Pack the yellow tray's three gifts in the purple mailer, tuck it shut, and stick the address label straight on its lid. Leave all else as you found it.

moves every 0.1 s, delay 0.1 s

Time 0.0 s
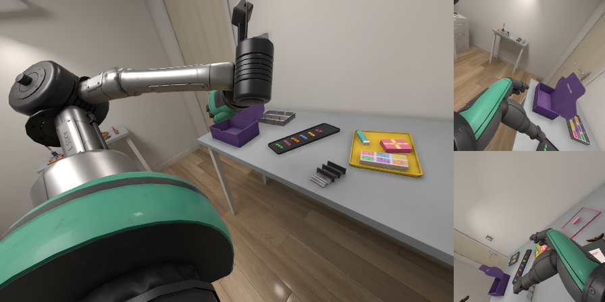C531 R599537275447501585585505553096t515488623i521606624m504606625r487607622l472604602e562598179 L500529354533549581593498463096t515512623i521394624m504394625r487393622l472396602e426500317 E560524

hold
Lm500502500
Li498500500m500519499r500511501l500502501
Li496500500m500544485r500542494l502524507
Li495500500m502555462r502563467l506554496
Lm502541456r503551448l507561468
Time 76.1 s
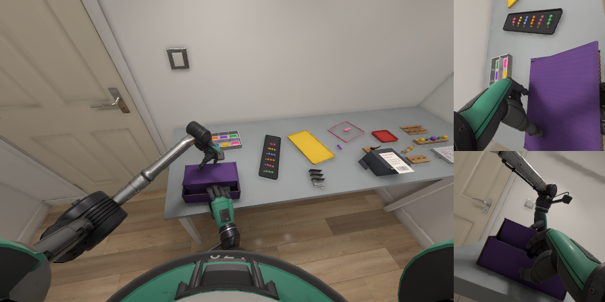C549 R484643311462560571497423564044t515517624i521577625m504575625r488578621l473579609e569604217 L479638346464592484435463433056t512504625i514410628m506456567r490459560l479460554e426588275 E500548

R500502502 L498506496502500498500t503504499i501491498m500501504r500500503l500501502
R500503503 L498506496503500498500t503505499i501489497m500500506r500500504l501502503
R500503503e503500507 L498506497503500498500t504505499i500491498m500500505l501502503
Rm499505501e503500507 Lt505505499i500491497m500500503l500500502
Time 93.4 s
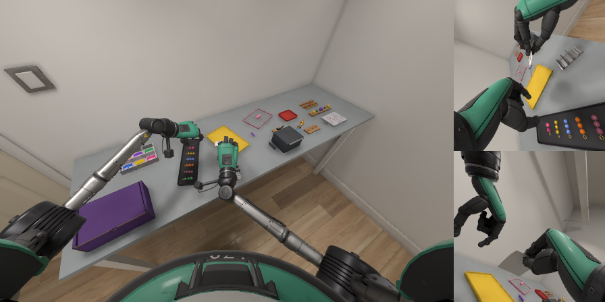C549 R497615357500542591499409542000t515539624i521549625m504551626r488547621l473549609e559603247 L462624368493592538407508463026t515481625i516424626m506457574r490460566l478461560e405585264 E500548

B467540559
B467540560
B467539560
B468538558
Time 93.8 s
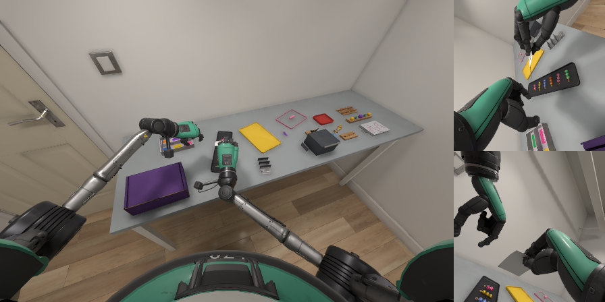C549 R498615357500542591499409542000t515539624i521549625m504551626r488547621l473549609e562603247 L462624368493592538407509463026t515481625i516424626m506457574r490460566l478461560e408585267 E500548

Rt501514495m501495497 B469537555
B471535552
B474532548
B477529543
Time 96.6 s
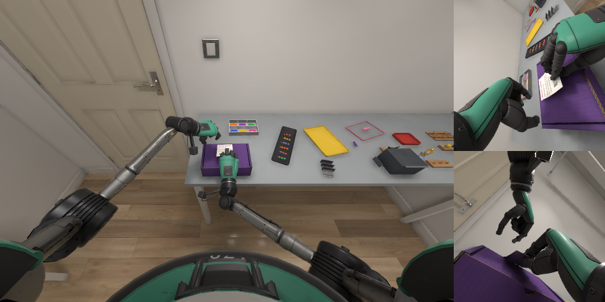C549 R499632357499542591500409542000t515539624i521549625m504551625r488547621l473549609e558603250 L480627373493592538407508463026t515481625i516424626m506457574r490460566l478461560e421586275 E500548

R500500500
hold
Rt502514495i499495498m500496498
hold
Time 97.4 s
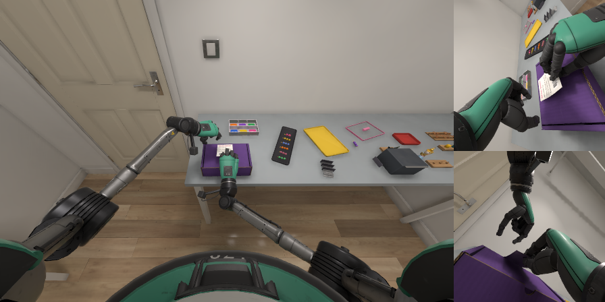C549 R499632357500542591501409542000t515539624i521549625m504551625r488547621l473549609e558603250 L482628374494592538406507467026t515481625i516424626m506457574r490460566l478461560e422586276 E500548

R503502500500501502500 L516511505499516505500
R502502499500501502500 L517514504499514504500
R501503499 L516516504499510504500
R500503498 L512516502
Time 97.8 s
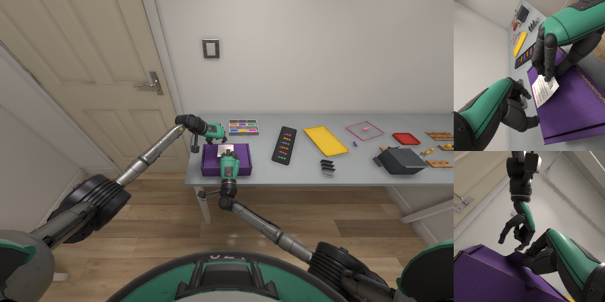C549 R500633356500542591504410542000t515539624i521549625m504551625r488547621l473549609e557603249 L488633375495593537401500486026t515481625i516424626m506457574r490460566l478461560e429582282 E500548

R500503499 L509514500500501502500
R500502500 L504513500500500503500
R500501502 L502512500500500504500
L500509500i499500500
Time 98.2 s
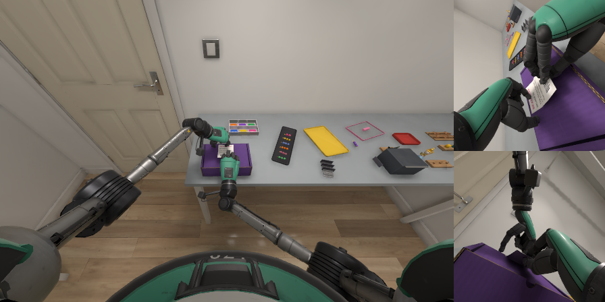C549 R500634356500542591505410542000t515539624i521549625m504551625r488547621l473549609e557603249 L491639376493593537401497489026t515481625i516424626m506457574r490460566l478461560e434581284 E500548

L499508499499500501500t500500499
L497502500499500498500
L499497500499500496500
L511495500500500495500i501499500
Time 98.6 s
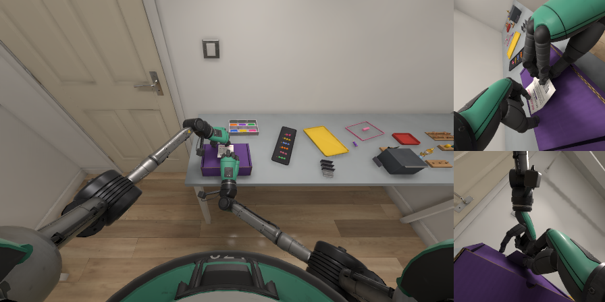C549 R500634357500542591505409542000t515539624i521549625m504551625r488547621l473549609e557603250 L491639376493593537401497489025t515481624i514425625m506457574r490460566l478461560e435581285 E500548

R500500500 L523496500501500495500
L519503500501500495500
L508510500
L501510500499500504500i500501500
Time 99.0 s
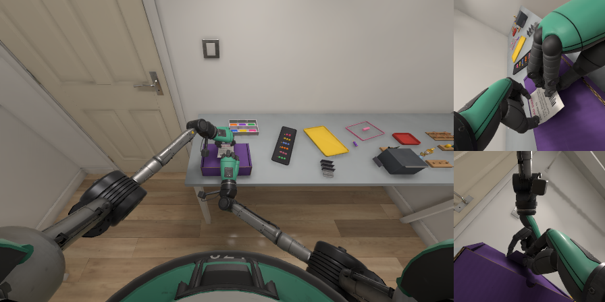C549 R500634357500542591505410542000t515539624i521549625m504551625r488547621l473549609e556603250 L498639376501593538401505489026t515482624i515424625m506457574r490460566l478461560e437582284 E500548

L500510499498500509500t501500501
L500511500499500507500
L498513500t503500501
L497514500499499501500
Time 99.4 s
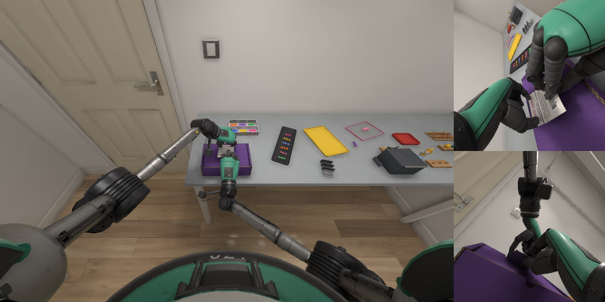C549 R500634357500542591505409542000t515539624i521549625m504551625r488547621l473549609e556603250 L499639376494592538401498489026t514483625i515426625m506457574r490460566l478461560e440581286 E500548

L496514500t503499500i501498501
Li501497501
Lt504498500
Rt501511496i500496498m500498499 Li501496501
R500500500t500504499i500499500m500499500 Lt504498500
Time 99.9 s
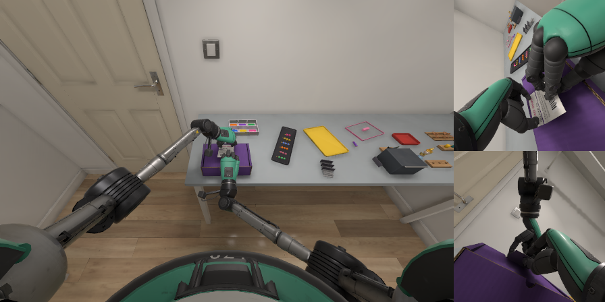C549 R500634357500542591504409542000t515539624i521549625m504551625r488547621l473549609e557603251 L499639377494592538401498489026t514483624i515427625m506457574r490460566l478461560e440581286 E500548

R500500499t500499500i500501500m500501500r500501500l500501500
R500500498t500499500i500502501m500501500r500502500l500502500 Lt505498500
R500499497t500499500i500503501m500502500r500503500l500503500 Li501495502
R500499497t500499499i500506501m500503500r500503500l500503500 Lt505497500i500495502
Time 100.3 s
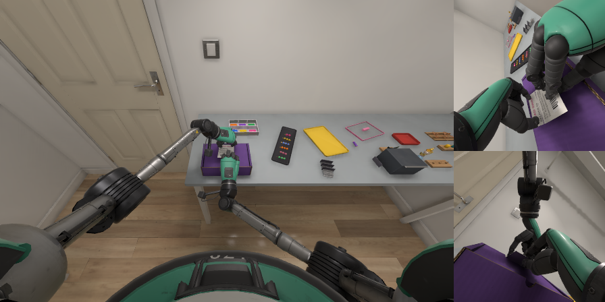C549 R500634357500542591504409542000t515536625i521549625m504551625r488548621l473550609e557603250 L499639377494592538401499489026t514483624i515426625m506457574r490460566l478461560e440581286 E500548

R500499496t500497499i500508501m500507500r500507500l499507500
R500499495t500495499i500510500m500508500r500508500l499511500 Li500494501
R500499494t499496498i500511500r500509500l500509500 Li500493501
R499498493i500509500r500507501l500506500
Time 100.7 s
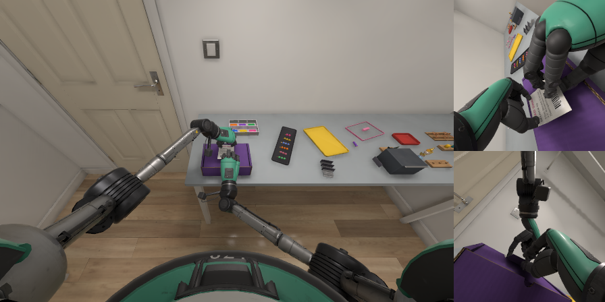C549 R500634356501542591504409542012t516529625i521555627m504558625r488555621l472557609e557603249 L499639376495592538401499489026t515482624i515427626m506457574r490460566l478461560e440581286 E500548

R499498491i500503499l500503500 Li500493501
R499498491t500502499m500501500e506501495
R499499492 Lt504500501
R500499496t500503500 Li502501500
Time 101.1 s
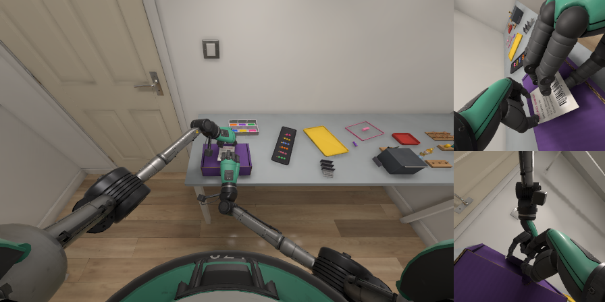C549 R500633353500542591504409542019t515527624i521562626m504561625r488562622l472564609e559604248 L499639377494592538401498489026t515479624i514420626m506457574r490460566l478461560e440581286 E500548

Lt504502501i502502500
Rt499504499 Li502503500
Lt503503501i502504500
L495514499499501500500t503504501i502505500
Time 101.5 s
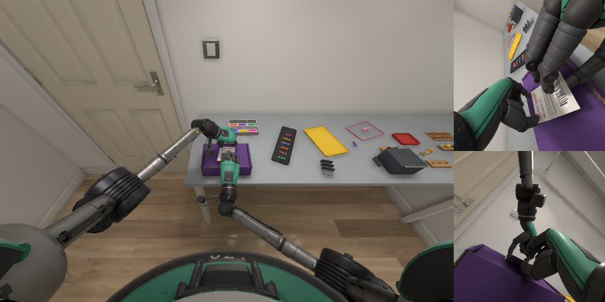C549 R500633352500542591504409542018t516528624i521561625m504562625r488562622l472564609e559604247 L499639377494592538401498488026t516479624i514420626m506457574r490460566l478461560e440581286 E500548

R500500502t498503500 L495513499499501498500
R500501503 L494512499499500495500t503504501i502506499
R501501504 L493510500499500491500i501505499
R502502505 L493508500500500490500t504505501i500502499
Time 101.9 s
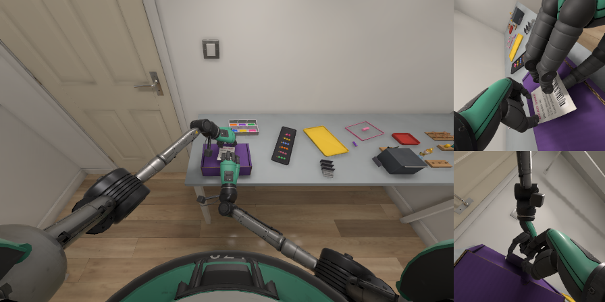C549 R500633352500542591504409542015t515532624i521561625m504562625r488562622l472564609e559604247 L499639377496592538401501489023t514479624i516425626m506457574r490460566l478461560e439581286 E500548

R503501505t499499500 L494508501500500491500t505506501i499499500
R504501503 L496508501500500494500t505508501
R505501502t498498500 L497509500
R504501502t500499500 Lt504509501
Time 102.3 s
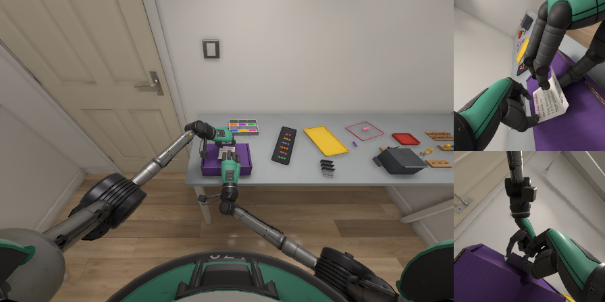C549 R501633353500542591504409542015t515531624i521561625m504562625r488562622l472564609e560604247 L498638376507592539401512489022t515478624i516426625m506457574r490460566l478461560e437583284 E500548

R502500502t501501500 Lt504509501
Lt504510502
hold
Lt504510502
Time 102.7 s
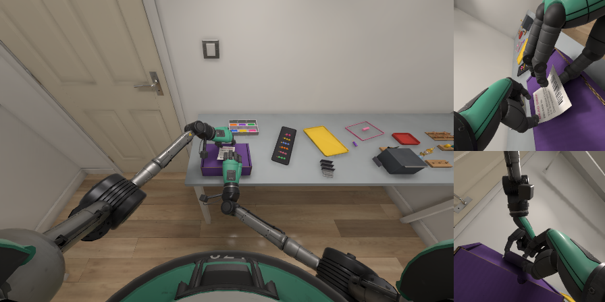C549 R502633353500542591505409542015t515531624i521561625m504562625r488562622l472564609e560604247 L498638376507592539401512489023t515479624i515425625m506457574r490460566l478461560e437583284 E500548

Lt504511501
hold
Lt504512501
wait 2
Lt505512500
R499502502 Lt505513500
R499502503
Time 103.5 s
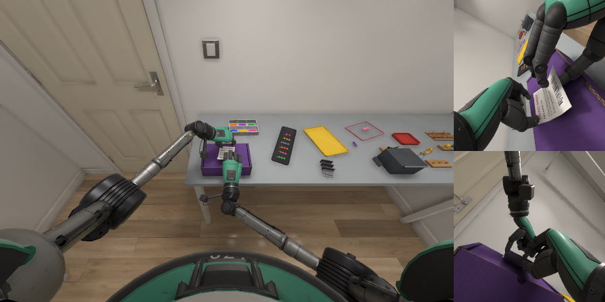C549 R502633353500542591505409542015t515532624i521561625m504562625r488562622l472564609e560604247 L499638376507592539401512489024t515480625i515425625m506457574r490460566l478461560e437583284 E500548

L495510500499500499500
Lt505513501
hold
hold
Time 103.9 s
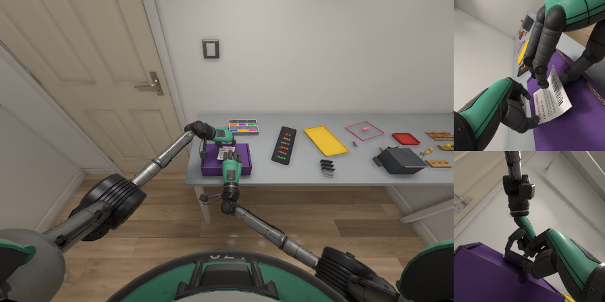C549 R502633353500542591505409542015t515532624i521561625m504562625r488562622l472564609e560604248 L499638376508592539401513489025t515481624i515425625m506457574r490460566l478461560e437583283 E500548

R499502501t500503500i500495500m500495500r500495500l500494500 Lt505514501
R499503501
R499503500t500503500i500495500m500495500r500495500l500494500
R500503500t500503501i500495500m500495500r500495500l500494500
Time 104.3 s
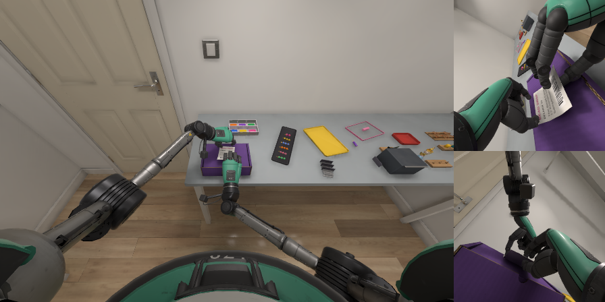C549 R502634353500542591505409542009t515534624i521558625m504558625r488558622l472560609e560604248 L499638376508592539401513489025t515481624i515425625m506457574r490460566l478461560e437583283 E500548

R500504500t500503500i500495500m500495500r500495500l500495500
R499504501t500504500i500495500m500495500r500495500 Lt505515501
R499503501t500505500
R499503501
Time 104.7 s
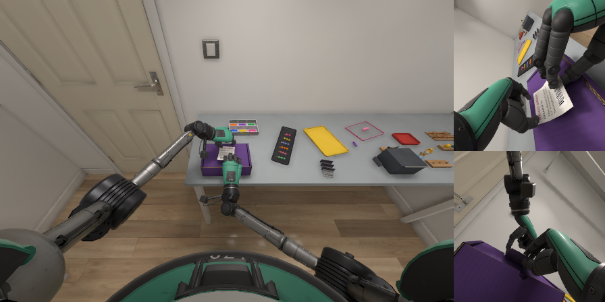C549 R502635353500542591504409542000t515537624i521552626m504552626r488552622l472554609e559604248 L499638376508592539401513489025t515481624i515425625m506457574r490460566l478461560e437583283 E500548

Rt500505500
Rt500504498i500495498m500498499r500496500l500496500
Rt501508496i500493497m500497498
Rt501511495i499491497m501496498
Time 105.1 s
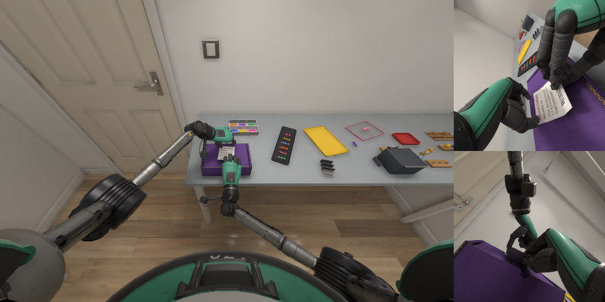C549 R501635352500542591505409542000t515539625i521552626m504551626r487550622l472553610e559604248 L499638376508592539401513489025t515481624i515425625m506457574r490460566l478461560e437583283 E500548

R501501502500499500500i499493498 Lt505515501
R503501502500497500500
R504501502500496500500
R505500503500495500500
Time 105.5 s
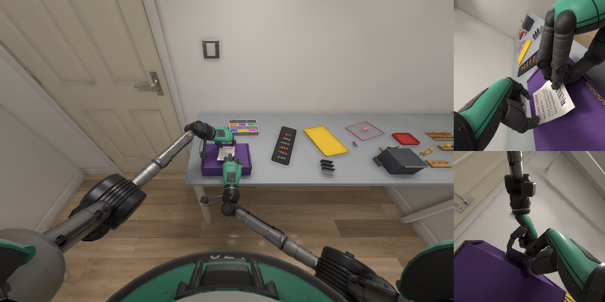C549 R502635353499542591504409542000t516540624i521551626m505550625r488547622l472549609e561604248 L499638376508592539401513489025t515481624i515425625m506457574r490460566l478461560e437583283 E500548

R506501503500495499500
R506501503500496499500i499493497
Rt499510497
Lt506513501
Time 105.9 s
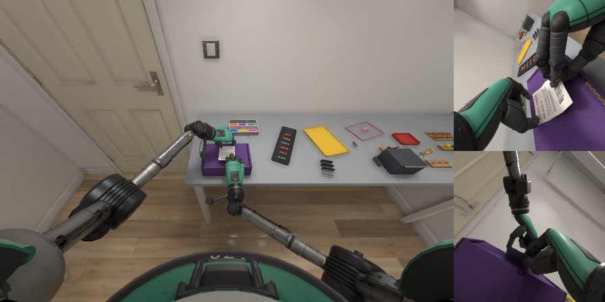C549 R504635353493542590500409542000t516540624i521551626m505549625r488547622l472549609e565603248 L499638377508592539401513489027t515483624i515425625m506457574r490460566l478461560e437583283 E500548

Lt507510501
Lt507509501
Lt507508501
hold
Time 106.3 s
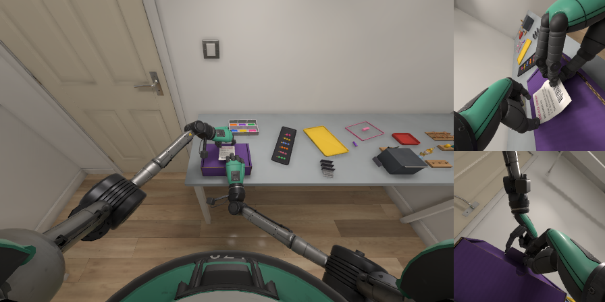C549 R504635353492542590500409542000t516541624i521552626m505550625r488547622l472549609e565603248 L499638377507592539401512489029t515485625i515425625m506457574r490460566l478461560e437583284 E500548

Lt507507501
hold
L496510500t506506500
R500501502 L497506499498500503500
R500500503 L497502499498500507500t506505500
L491500495498500509500
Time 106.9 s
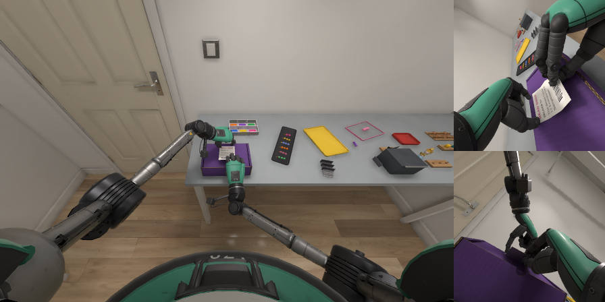C549 R504635353492542590500409542000t516541624i521552626m505550625r488547622l472549609e565603248 L498638376504592538401509489029t516485625i515425625m506457574r490460566l478461560e437583284 E500548

L485499491499500507500t503501500
L485500491499500505500t498496499
L489502494500500503500t495494499
R500500500 L495507497500501503500t495495499
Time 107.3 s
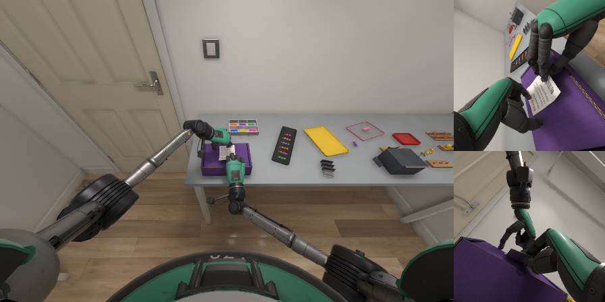C549 R504635353492542590500409542000t516541624i520551626m505550625r488547622l472549609e566603248 L493638373495593537401499489031t520487625i515425625m506457574r490460566l478461560e433583282 E500548

L498511499499501504500t497497500
L500510500499500503500i500499500
Li500498501
L497504500499500499500i500497501
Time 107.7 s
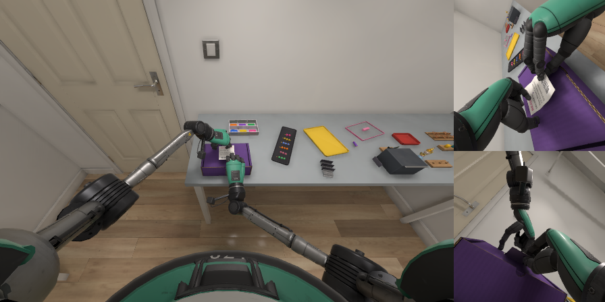C549 R504635354492542590500409542000t516541624i520552626m505550625r488547622l472549609e565603249 L492639373493592538401496489025t515482625i515427624m506457574r490460566l478461560e433583283 E500548

L499499500499500496500
Rt499508497i500491497 L511497500500500495500i501497501
L523498501501500495500
L520504500501500496500i500501500
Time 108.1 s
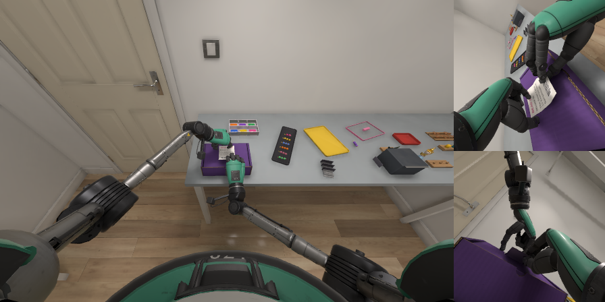C549 R504635353492542590500409542000t516541624i521552626m505550625r488547622l472549609e566603248 L494639372497593537401501489027t515482625i515424626m506457574r490460566l478461560e433583282 E500548

L509510500i500501500
L502511499499500504500
Rt499509497i499494498 L501511500498500509500t503495500
L500513501t504496500i500502500
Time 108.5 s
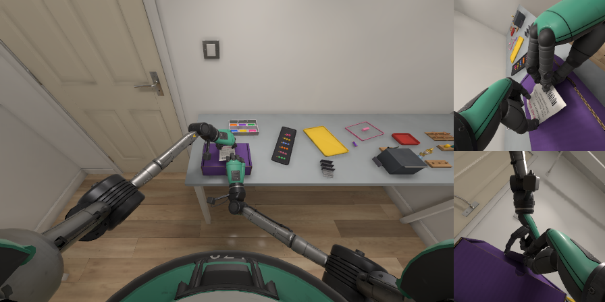C549 R504635354492542591500409542000t515540624i522550626m505550625r488547622l472549609e566603249 L499639373498592538401503489030t512486624i515424626m506457574r490460566l478461560e436583284 E500548

L498515501499499502500t502492499i501505499m500500499r500500499l501500499
L496515500499499500500t501489498i501508499m500500497r500500497l501500497
Lt502490499i501505500
Lt502493500m500500497r500500497l501500497
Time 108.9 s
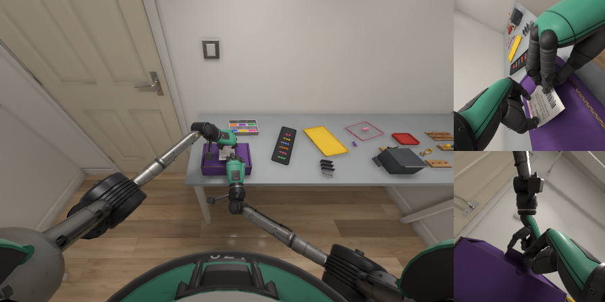C549 R504635354492542591500409542000t515540624i521551626m505550625r488547622l472549609e565603249 L500640373495592538401499489023t513480624i514428624m506456572r490460564l479461558e437583284 E500548

Lt503497500i501502500m500500497r500500497l500500497
Lt503499500i501500500m500500497
Lt503500500r500499498l500499499
Lt503501501i501499501r500499500
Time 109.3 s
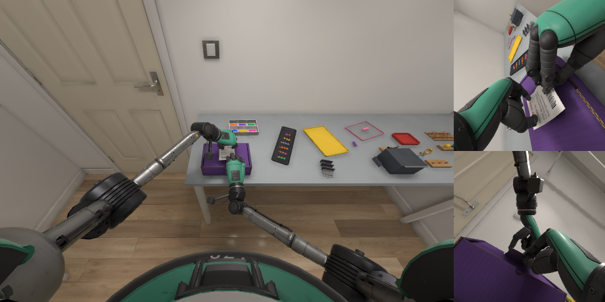C549 R504635354492542591500409542000t515540624i521551626m505550625r488547622l472549609e565603249 L500640373495592538401500489021t513478623i514428624m506456569r490460561l479461555e437583284 E500548

Rt501510496i499493497 Lm500500501r500499501l500500501
Rt501507497i499495498m500499499 Lt503502501i501498501m500500502r500500502l500500502
R498501502t500502499i500498499m500500499 Lm500500503r500500502
R497501502t500499500i501500500m500501500r500501500l500501500 Lr500500502l500500502
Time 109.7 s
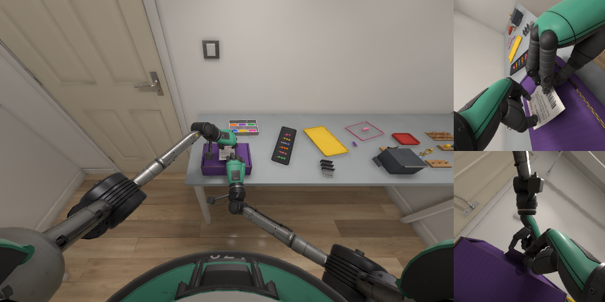C549 R504635354492542591500409542000t515540624i521551626m505550625r488547622l472549609e565603249 L500640373495592538401500489021t513478624i515428625m506457570r490459562l478460556e437583284 E500548

R497500503t500498500i500501500m500501500r500502500l500502500 Lm500500502
R497500504t500498500i500502500m500502500r500503500l500503500 Lr500500501
R497500504t501498500i500503500m500503500r500503500l500503500
R497500504t502494500i500507500m500507500r500507500l500507500 Lt502503501m500500501r500500501l501500501
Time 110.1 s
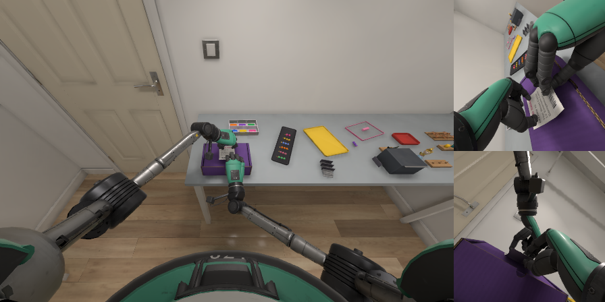C549 R503635354492542591500409542000t513538624i521552626m505551625r488549622l472551609e565603249 L500640373495592538401499489021t513478624i515428625m507457572r490459564l478460558e437583284 E500548

R496500504t503491500i500510500m500509500r500513501l500511500
R496500504t504491501i500507500r500510500l500508500
R496500504t505494501r500506500l500506500
R495500503t506496501
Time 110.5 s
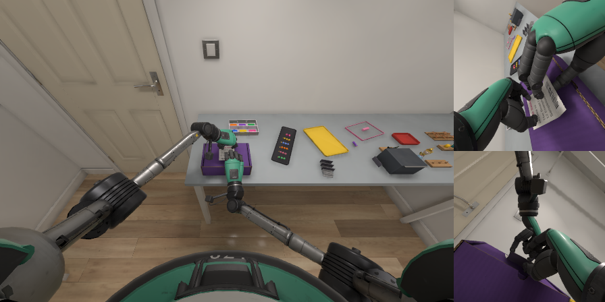C549 R502635355492542591500409542018t511528624i521561626m505561625r488561622l472562609e564603250 L500640373495592538401499489021t512478624i515428625m507457573r490459565l479460559e437583284 E500548

Rt507499501
Rt508500500
Rt509501500
Rt509502500
